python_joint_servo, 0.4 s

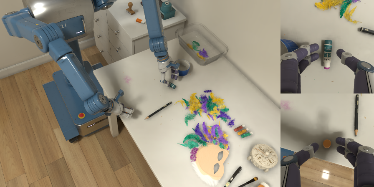R joints 115 -17 56 51 -66 -29, 629 71 49, -14 60 -79, 95 31 7, 38, tips 0 -27 145, 12 26 146, -12 29 148. L joints 143 17 105 -62 -25 152, 591 359 49, 31 23 -92, 38 -92 -10, 38, tips 0 29 147, 12 -26 146, -12 -26 146. Torso joints 571. Camera 1190 -192 1022, -50 31 -81, 50 87 2
right.servo_j([2.015, -0.299, 0.982, 0.887, -1.149, -0.512])
right.gripper.move(0.038)
right.move_thumb(0.000, -0.027, 0.145)
right.move_index(0.012, 0.026, 0.146)
right.move_middle(-0.012, 0.029, 0.148)
left.servo_j([2.489, 0.305, 1.840, -1.073, -0.443, 2.654])
left.gripper.move(0.038)
left.move_thumb(0.000, 0.029, 0.147)
left.move_index(0.012, -0.026, 0.146)
left.move_middle(-0.012, -0.026, 0.146)
torso.move(0.571)

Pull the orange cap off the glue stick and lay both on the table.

right.servo_j([2.103, -0.257, 0.988, 0.853, -1.236, -0.477])
right.gripper.move(0.036)
right.move_middle(-0.012, 0.026, 0.147)
left.servo_j([2.643, 0.272, 1.915, -0.951, -0.507, 2.573])
left.gripper.move(0.036)
left.move_thumb(0.000, 0.028, 0.146)
